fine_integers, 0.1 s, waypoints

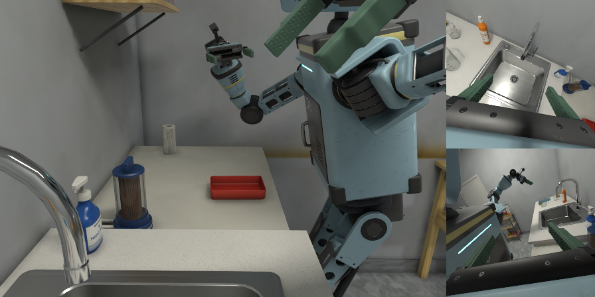R 341 -69 1289, -32 94 -7, 94 31 -15, 110. L 252 721 1354, 67 16 -73, 28 -96 4, 110. Base. Camera 306 1065 1369, 5 -94 -32, -100 -6 1
34064,-6923,128899,-10994,-13115,-8283,11000,25224,72066,135429,-28250,-4205,-11320,11000,0,0,0

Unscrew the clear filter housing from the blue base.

34021,-7103,129014,-10997,-13108,-8304,11000,25150,71839,135589,-28226,-4218,-11318,11000,843,1744,664
